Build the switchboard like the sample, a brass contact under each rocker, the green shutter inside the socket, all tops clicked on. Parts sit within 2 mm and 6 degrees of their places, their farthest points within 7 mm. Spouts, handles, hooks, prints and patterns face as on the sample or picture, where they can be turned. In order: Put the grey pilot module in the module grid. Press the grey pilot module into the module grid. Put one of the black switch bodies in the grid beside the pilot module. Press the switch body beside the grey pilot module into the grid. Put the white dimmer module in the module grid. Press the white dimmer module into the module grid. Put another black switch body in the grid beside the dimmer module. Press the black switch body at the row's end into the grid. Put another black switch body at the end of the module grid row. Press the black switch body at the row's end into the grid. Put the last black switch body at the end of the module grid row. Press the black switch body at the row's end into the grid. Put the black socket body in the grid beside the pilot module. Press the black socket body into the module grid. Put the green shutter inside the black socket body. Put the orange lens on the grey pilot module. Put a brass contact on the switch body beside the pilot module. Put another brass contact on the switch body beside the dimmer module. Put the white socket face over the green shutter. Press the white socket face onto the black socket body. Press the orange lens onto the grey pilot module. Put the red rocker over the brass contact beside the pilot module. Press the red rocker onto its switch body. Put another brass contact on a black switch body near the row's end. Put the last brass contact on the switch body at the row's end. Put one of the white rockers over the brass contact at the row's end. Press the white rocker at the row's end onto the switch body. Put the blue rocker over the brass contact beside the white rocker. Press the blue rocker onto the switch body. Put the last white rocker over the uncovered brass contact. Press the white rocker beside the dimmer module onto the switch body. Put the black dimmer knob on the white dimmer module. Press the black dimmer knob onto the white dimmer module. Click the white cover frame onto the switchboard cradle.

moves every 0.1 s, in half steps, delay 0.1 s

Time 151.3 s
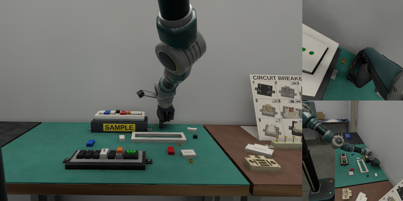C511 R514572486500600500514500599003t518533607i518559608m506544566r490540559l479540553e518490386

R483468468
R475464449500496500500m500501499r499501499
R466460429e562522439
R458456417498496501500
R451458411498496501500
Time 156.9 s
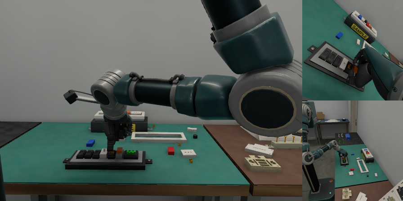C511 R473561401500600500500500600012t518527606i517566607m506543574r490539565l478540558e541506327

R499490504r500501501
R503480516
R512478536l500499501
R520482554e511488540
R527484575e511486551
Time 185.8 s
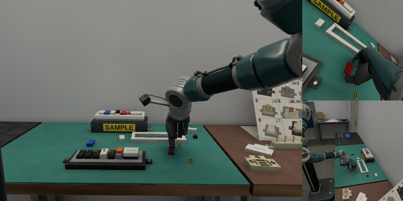C511 R519567420500600500506500600032t516514625i515580625m506544574r490540566l479539560e561488332

R497512499
R499508498
hold
Ri501501500
Rt499500499
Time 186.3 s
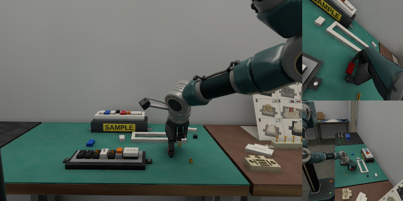C511 R519569421500600500506500600032t515514624i515579625m506544574r490540566l479539560e560488332

hold
R497500497
R497496497
Rt500505500i500495500
Ri500495500
Rt500505500i500495500
Rt500504500i500495500
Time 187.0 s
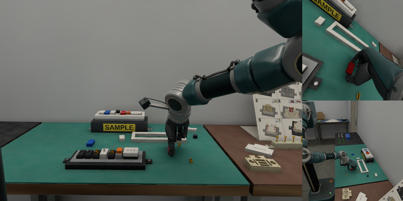C511 R518568420500600500506500600026t515518624i515575625m506544574r490540566l479539560e560488332

Rt500503500
Rt500503500i500495500
Rt500502500i500498500
Rt500506499i500494499m500500498r500500498l500500498
Rt501511498i501490498m500500497r500500497
Ri501490498m500500497r500500497l501500497
Rt501512498i501488497m500500497r500500497
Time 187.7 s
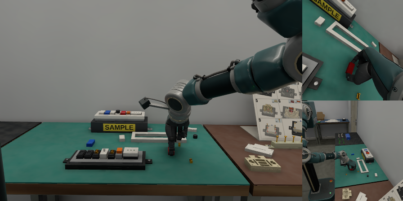C511 R518568420500600500506500600021t515521624i515571625m506544572r490540564l479539558e560488332

Rm500500497r500500497l501501497
Rm500500497r500500497
Ri502489498m500500497r500500497l500500498
Rm500500497r500501497l500500498
R495494497
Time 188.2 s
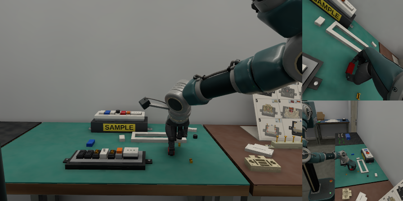C511 R519568420500600500506500600021t515521624i515571625m507544567r490540559l479540554e560488332

R490482495m500500497r500501498l500501498
R475472489
R456468483500498500500
R437466475500496500500m500501499r499501499l500501499
R420462468
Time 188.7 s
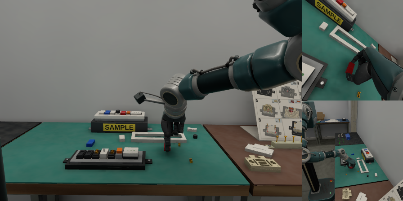C511 R512562418500600500505500600021t515521624i516571625m507544564r490541557l479541552e560489331

R408462463500496500500e475526500
R401470462e467534503
R399482462500496500500
R401492463500496500500
R415500467500496500500
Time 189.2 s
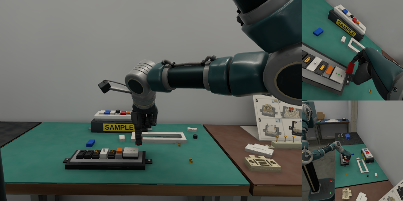C511 R487555409500600500502500600021t515521624i516571625m507545563r490542556l478541551e549500331

R430510473500496500500
R449514479
R468514485500498500500
R482510491
hold
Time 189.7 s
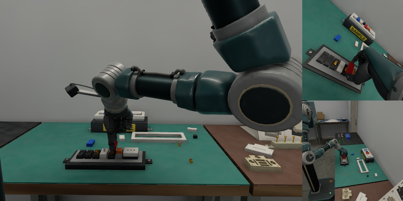C511 R472558403500600500499500600021t515521624i516571625m507545563r490542556l478541551e540506330

hold
hold
R499506498
R499512498502502499500
R499512498
R497510499e503498503
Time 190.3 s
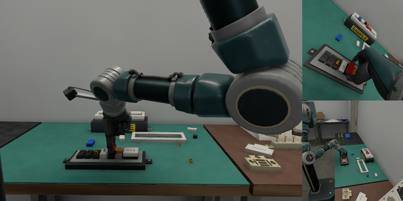C511 R472560403500600501500499600021t515521624i516571625m507545563r490542556l478541551e540506329

R497510499
R497508499
R497506499
R499506498
hold
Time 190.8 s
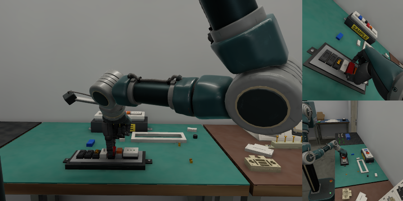C511 R472562403500600501500499600021t515521624i516571625m507545563r490542556l478541551e540506330

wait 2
R497502499t500506499i500494499
R497500499t500501500i500499500
R497500499t500499500i500501500
R499498498t500499500i500502500
R499492498t500498500i500502500
R497486499t500497500i500503500
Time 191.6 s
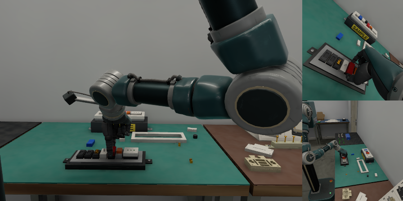C511 R472561403500600501500499600025t515519624i515573625m507545563r490542556l478541551e540506330

R497478499t500494500i500506500m500499504r500499504l500499501
R498476501t500496500m500498507l501498505
R498484520m500499507r501497504
R498494537m500500506r500499505l500499503
R498502539m500501504r500500504l500500502
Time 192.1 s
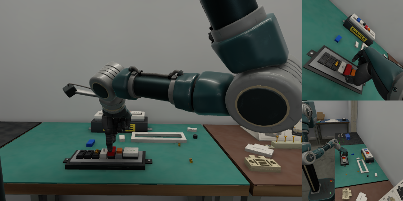C511 R472557406500600501500499600032t515514624i515579625m507543570r490539561l479539556e539506333

R498506532500498500500r500501503l500500502
R499512517m500500502r500500502
R499516504500500500500r500500502l500500502
R499520496
R499524496
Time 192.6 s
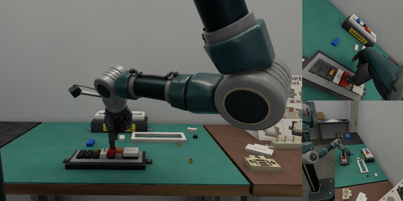C511 R472559412500600500500500600032t514514624i515579625m507543574r490540566l478539559e538507335

R499530496l501500501
R501534496t502501501
R501534496
R502534493
Rt504503501
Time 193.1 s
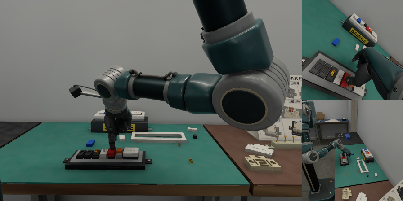C511 R472560412499600499499501600034t513512624i515579625m507543574r490540566l479539560e537507336

hold
Rt505503502
R502526493
R502518493t506503502e505498490
R500508494t505503501
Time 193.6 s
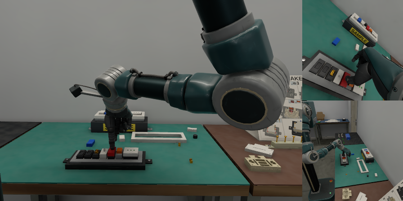C511 R472559412499600498499502600032t514514625i515579625m507543574r490540566l479539560e538507337

R498498494
R498492494t504502500
R497488497t502501500
Rt498499499
R499496498t497498499
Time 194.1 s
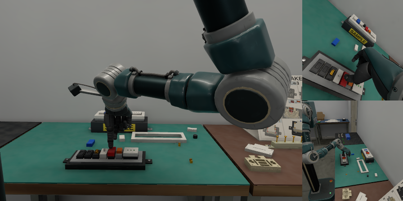C511 R472558412500600500500500600030t518516625i515579625m507543574r490540566l479539560e539506336

Rt497498499
hold
Ri500501500
Rt500497501i500504501
Rt500489501i500513501
Rt500481500i500520499
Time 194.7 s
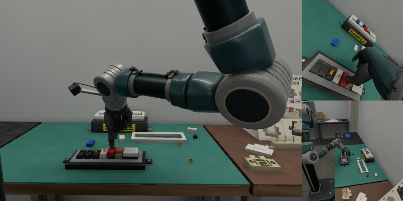C511 R472558412500600500500500600039t515510625i515585626m507543574r490540566l479539560e539506336

Rt500480499i500519498
Rt500485498i500513498
hold
Rt500497499
hold
R499498498
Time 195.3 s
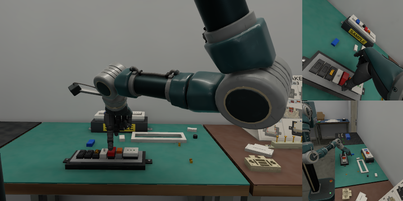C511 R472558412500600500500500600071t515488623i515604624m507543574r490540566l479539560e539506336

R504492501
R513484502
R532486506500502500500
R550494511497504499500
R571500516497504499500
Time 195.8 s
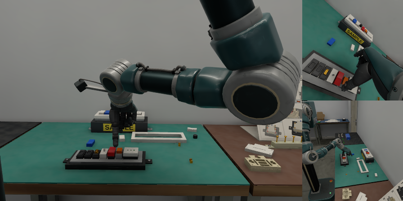C511 R479555413500600499501501600071t515488623i515604624m507543574r490540566l479539560e543503336

R583504521498504501500
R589508521498504501500e556454498
R591508520497506499500
R592510522497506499500
R589512521498504501500
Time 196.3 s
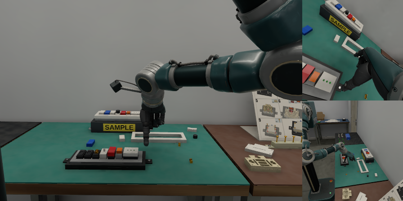C511 R504557419500600497506503600071t515488623i515604624m507543574r490540566l479539560e557492335

R587514519498504501500
R582514519497506499500
R568512515497506499500
R553512512498504501500
R532514506498504501500
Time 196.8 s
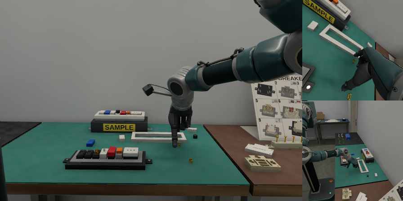C511 R524561424499600495510505599071t515488623i515604624m507543574r490540566l479539560e563485334

R518512503
R506506500
hold
hold
hold
R498506501499504498500
